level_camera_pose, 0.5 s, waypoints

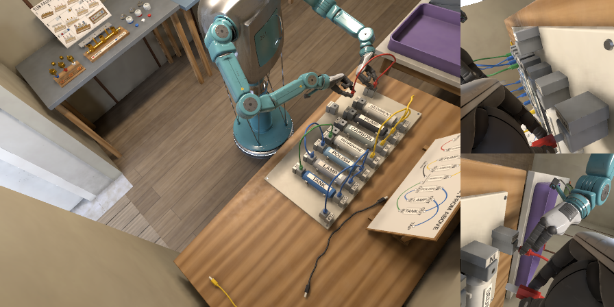R 345 1003 788, 71 51 -48, 57 -2 82, 3, tips 15 35 124, 16 60 125, 7 45 62. L 468 1057 866, 51 46 -72, 81 1 58, 3, tips 15 -34 124, 16 -59 125, 7 -45 62. Base. Camera 1147, -18 87 47, 98 20 0
R586751447571551452557498582003t500500500i500500500m500500500 L617764466551546428581501558003t500500500i500500500m500500500 B500500500

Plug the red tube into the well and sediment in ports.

R586751447571551452557498582000t501516495i503485495m500499500 L617766467551547428582500557000t501485495i503515494
